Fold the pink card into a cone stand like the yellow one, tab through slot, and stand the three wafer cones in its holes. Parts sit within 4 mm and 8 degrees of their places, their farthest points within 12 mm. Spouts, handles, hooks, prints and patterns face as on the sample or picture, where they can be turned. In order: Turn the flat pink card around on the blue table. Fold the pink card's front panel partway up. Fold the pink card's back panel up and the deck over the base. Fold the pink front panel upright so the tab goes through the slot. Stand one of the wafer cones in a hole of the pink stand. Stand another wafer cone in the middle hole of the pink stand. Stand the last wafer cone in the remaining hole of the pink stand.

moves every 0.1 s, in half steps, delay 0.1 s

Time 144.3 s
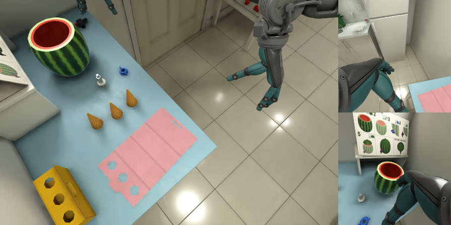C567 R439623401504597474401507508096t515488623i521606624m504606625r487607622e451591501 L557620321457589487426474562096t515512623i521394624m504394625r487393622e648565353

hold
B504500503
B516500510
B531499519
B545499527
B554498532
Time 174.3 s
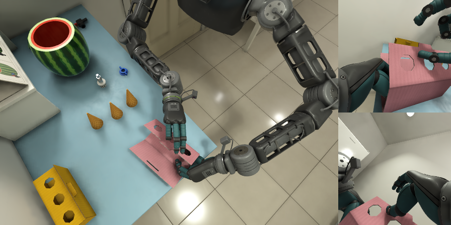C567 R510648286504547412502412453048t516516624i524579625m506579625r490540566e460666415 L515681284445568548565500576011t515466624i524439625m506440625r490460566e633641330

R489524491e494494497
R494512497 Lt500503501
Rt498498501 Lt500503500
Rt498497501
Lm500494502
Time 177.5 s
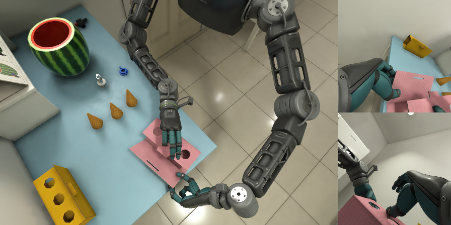C567 R509655284504547412502412453051t515513625i524579625m506579625r490540566e461667416 L510677266445547569561466572023t515472624i524434625m506434625r490460566e607644321

Lt500496500i500504500m500505500
Lt500497500i500504500m500505500
Lt500497500i500504500m500505500
Lt500497500i500504500m500505500
Lt500497500i500505500m500505500
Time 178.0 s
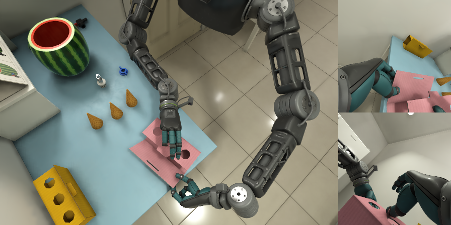C567 R508655284504547412502412453050t515514625i524579625m506579625r490540566e461667416 L510677266445547569561466572009t515466624i524441625m506443625r490460566e607644321

Rt500499499 Lt500496500i500505500m500505500
Lt500496500i500502500m500504500
Rt500499500 Lt501496499i499502499m500501499
Lt501490496i498505497m500503497r500500497
Lt502484493i498509496m499505496
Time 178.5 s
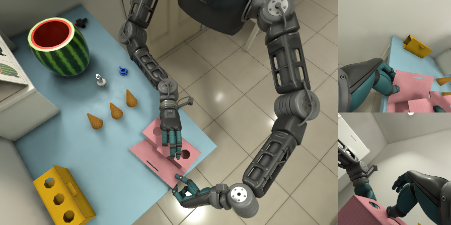C567 R509655284504547412502412453050t515515624i524579625m506579625r490540566e461667416 L510677266445547569561466572002t515463625i524444626m506449625r490460566e607644321

Lt501485494r500500497
Lm500505498r500500497
Li498509497r500500497
Lr500500497
Rt500497500 Lm499504498r500499497
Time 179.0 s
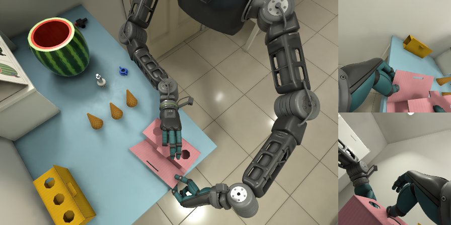C567 R509655284504547412502412453049t515515624i524579625m506579625r490540566e461667416 L510677266445547569561466572000t516461623i523445625m507451624r490460561e607644321

L502498502496500502500
R500502500 L504496504491500507500r500499498
L505496507485500512500
R500504502t500497501 L509494509476500520500t500486495m500505498r500499498
L513494513471500523500
